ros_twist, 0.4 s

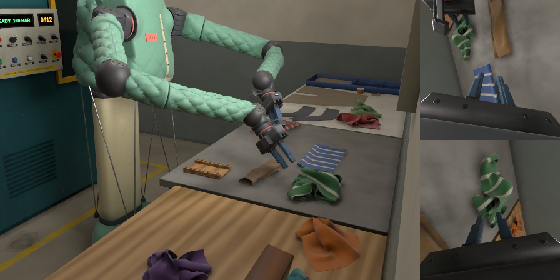R 943 -305 885, 73 -17 -66, 64 -12 75, 29. L 815 -70 939, 55 -39 -74, -61 42 -67, 29. Base. Camera 1350 -1549 1393, -47 82 -32, 86 51 2

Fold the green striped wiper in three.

right_twist: {linear: {x: -0.001, y: 0.001, z: 0.007}, angular: {x: 0.51, y: -0.18, z: -0.40}}
right_gripper: {position: 0.026}
left_twist: {linear: {x: 0.000, y: 0.000, z: 0.000}, angular: {x: 0.00, y: 0.00, z: 0.00}}
left_gripper: {position: 0.029}
cmd_vel: {linear: {x: 0.000, y: 0.000}, angular: {z: 0.000}}
